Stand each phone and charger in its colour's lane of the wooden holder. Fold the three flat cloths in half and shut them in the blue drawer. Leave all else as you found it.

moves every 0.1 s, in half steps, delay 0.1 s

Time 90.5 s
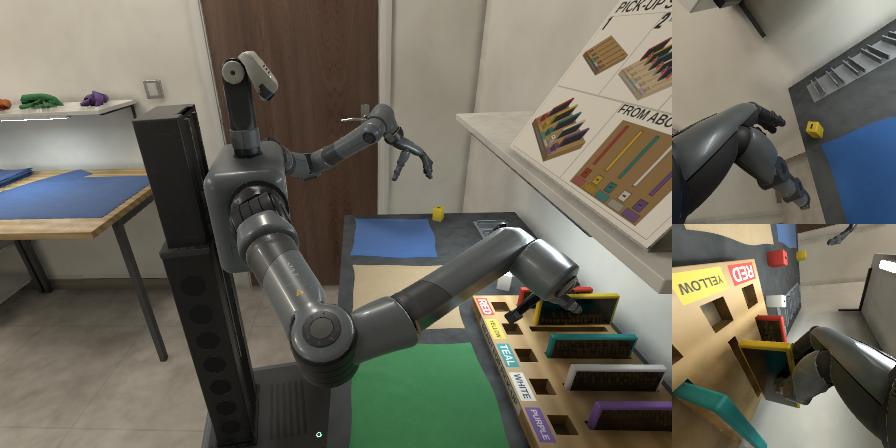C527 R605628392571571497503501600006t516534623i524557625m506557624r487542556e488602344 L555613544499600500401499485096t517513622i529394623m506393625r482393621e464612580

hold
hold
hold
Rt506530486i499482492m500486493r500501500
hold
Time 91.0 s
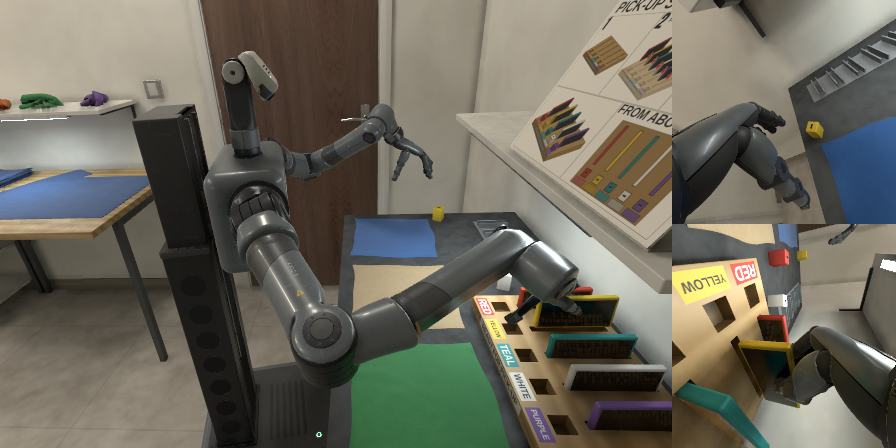C527 R605628392571571497503501600006t516534623i524557625m506557624r487542556e488602345 L555613544499600500401499485096t517513622i529394623m506393625r482393621e464612580

hold
R497500501
R497502501502500501500
R498502499504500500500
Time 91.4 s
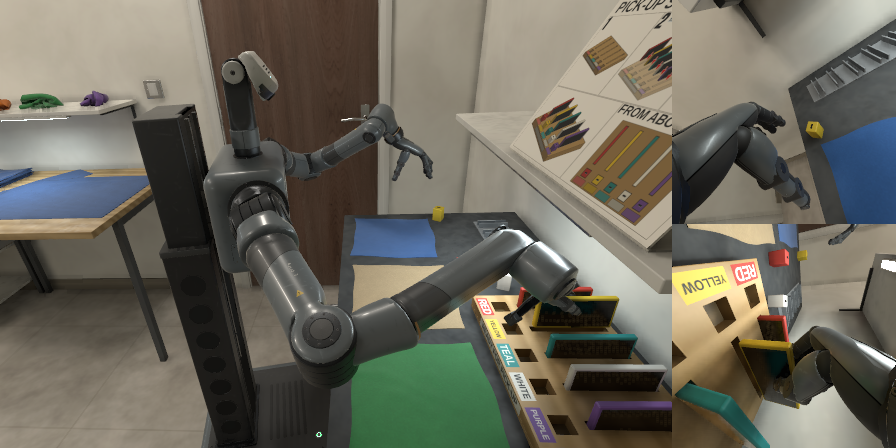C527 R605629392570571498503501600006t517535623i524557625m506557624r486543556e488602345 L555613544499600500401499485096t517513622i529394623m506393625r482393621e465612580

R498502499504500500500
R498502499503498502500
hold
R498500499502500501500
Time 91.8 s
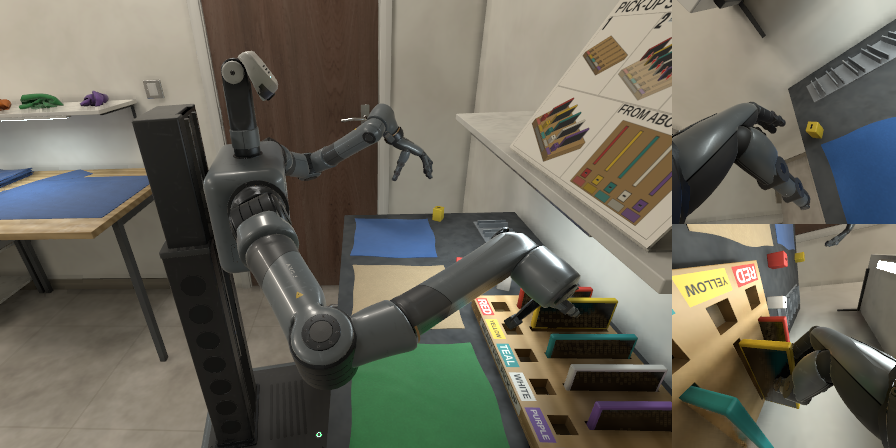C527 R605629392570572500502498600006t517535623i524557625m506557624r486543556e488603345 L555613544499600500401499485096t517513622i529394623m506393625r482393621e465612580

hold
hold
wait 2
R500502500
R500504500
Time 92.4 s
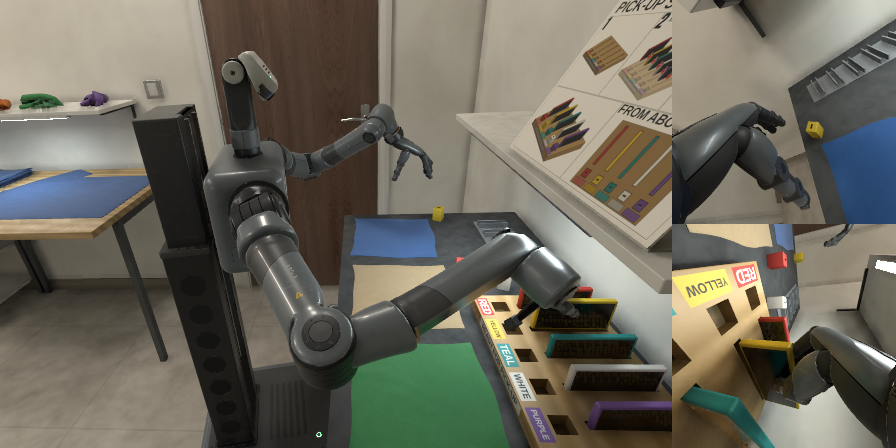C527 R604630391569572500502497600006t517535623i524557625m506557624r486543556e488603345 L555613544499600500401499485096t517513622i529394623m506393625r482393621e464612580

R500506500
R500506500
R499506502
R497508501
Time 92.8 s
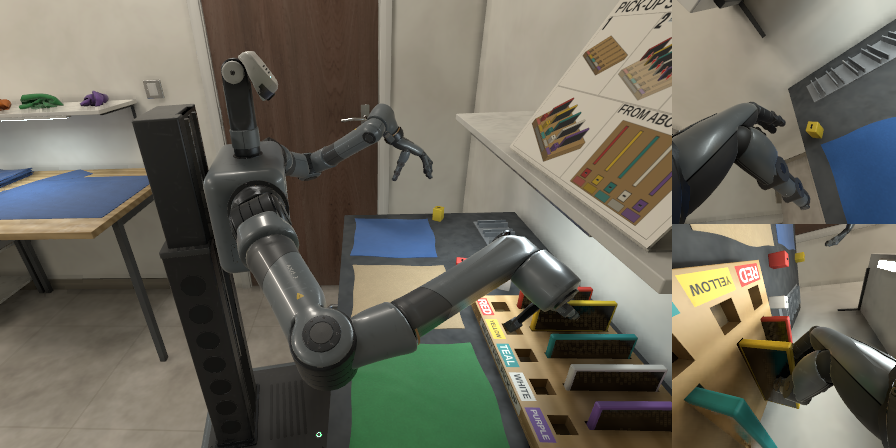C527 R605631391569572500502497600006t517535623i524557625m506557624r486543556e488604345 L555613544499600500401499485096t517513622i529394623m506393625r482393621e464612580

R497508501
R500508500
R500508500t504530487
R500508500
